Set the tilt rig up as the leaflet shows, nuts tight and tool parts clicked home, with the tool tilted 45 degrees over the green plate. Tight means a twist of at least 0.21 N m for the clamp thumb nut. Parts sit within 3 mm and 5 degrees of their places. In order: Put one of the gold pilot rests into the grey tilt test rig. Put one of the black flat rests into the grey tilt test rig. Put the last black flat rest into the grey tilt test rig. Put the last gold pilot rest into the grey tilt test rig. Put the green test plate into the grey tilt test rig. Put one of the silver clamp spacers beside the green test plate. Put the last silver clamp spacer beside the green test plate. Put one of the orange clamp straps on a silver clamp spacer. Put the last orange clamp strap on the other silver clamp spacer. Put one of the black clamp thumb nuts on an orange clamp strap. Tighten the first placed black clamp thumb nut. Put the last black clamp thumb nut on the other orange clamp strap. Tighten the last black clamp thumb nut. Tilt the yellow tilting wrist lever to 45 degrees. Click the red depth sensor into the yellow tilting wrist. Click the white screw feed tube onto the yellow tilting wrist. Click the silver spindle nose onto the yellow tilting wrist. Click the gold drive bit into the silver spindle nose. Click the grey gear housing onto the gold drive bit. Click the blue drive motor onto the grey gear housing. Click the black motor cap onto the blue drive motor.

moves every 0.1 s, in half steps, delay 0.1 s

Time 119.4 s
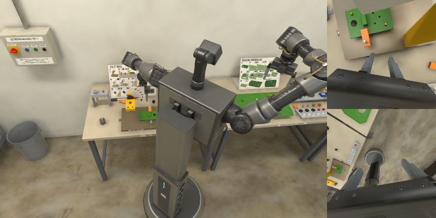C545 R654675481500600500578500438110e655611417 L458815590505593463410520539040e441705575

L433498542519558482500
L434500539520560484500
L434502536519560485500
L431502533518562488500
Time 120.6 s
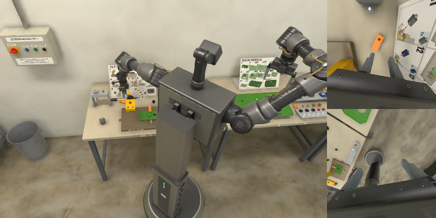C545 R654675481500600500578500438110e655611417 L413821606501600496520504598040e432704568

L473532470508528501500
L492528478506514501500
L498522491
L502512499500500500500
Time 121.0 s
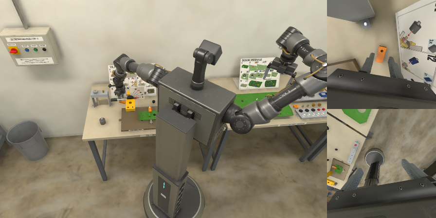C545 R653675480500600500578500438110e655611417 L409826602500600500533500594040e430706566

L501506502
hold
hold
hold
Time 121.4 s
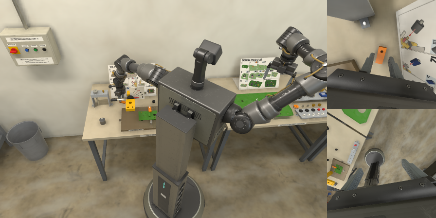C545 R653675481500600500578500438110e655611417 L409827602500600500533500594040e431708566

hold
hold
hold
L500506500
L499514498
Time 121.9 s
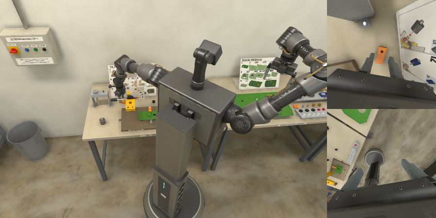C545 R654675481500600500578500438110e655611417 L409828602500600500533500594040e431708566

L500524497
L500530497
L502528499
L500518500
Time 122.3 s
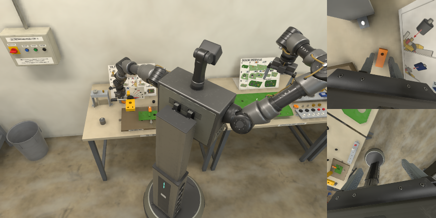C545 R653675480500600500578500438110e655611417 L409833602500600499533500594040e434714566

L500508500
L499504498
hold
hold
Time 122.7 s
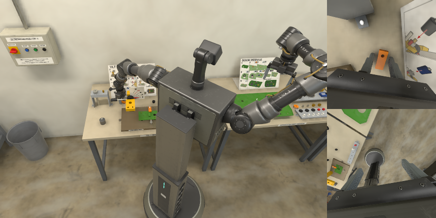C545 R653675480500600500578500438110e655611417 L409835602500600500533500594040e435716566

hold
L500500500500500500474
hold
hold
hold
